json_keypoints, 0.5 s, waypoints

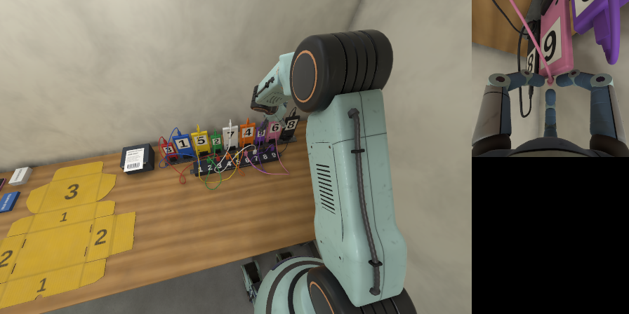R 604 -156 945, 37 -56 -74, 93 17 33, 21, tips 0 -18 132, 16 9 132, -16 9 133. Base. Camera 43 192 1509, 56 -14 -82, -24 -97 0
{"arm": {"points": [559.5, -89.4, 1034.0, 584.9, -159.7, 937.9, 622.7, -152.6, 951.4], "thumb": [0.0, -18.3, 132.1], "index": [15.8, 9.3, 132.3], "middle": [-15.8, 9.4, 133.1]}, "base": [0.0, 0.0, 0.000]}

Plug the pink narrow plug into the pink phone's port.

{"arm": {"points": [559.4, -89.4, 1032.9, 588.7, -159.0, 938.2, 618.8, -153.3, 948.9], "thumb": [0.0, -14.6, 132.6], "index": [11.5, 6.3, 131.5], "middle": [-10.7, 5.8, 131.4]}, "base": [-0.1, 0.0, 0.000]}
